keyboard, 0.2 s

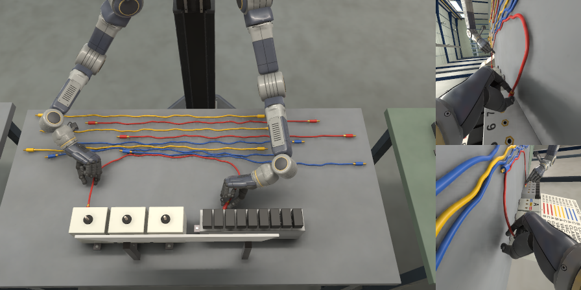R -437 1181 494, -4 68 -74, 100 -4 -8, 10, tips 15 29 124, 15 65 126, 6 44 73, -9 40 65, -22 39 59. L 33 1176 409, -39 65 -66, 88 4 -48, 1, tips 14 -36 123, 16 -58 125, 7 -45 63, -10 -43 56, -22 -42 51. Base. Camera 1202, 0 88 47, 100 0 0

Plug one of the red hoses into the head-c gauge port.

R> a16 s1 middle 1 0 1 little 1 0 1 L> a3 r9 w6 k2 q5 j1 x1 thumb 0 2 1 index -1 -2 1 little 1 1 1
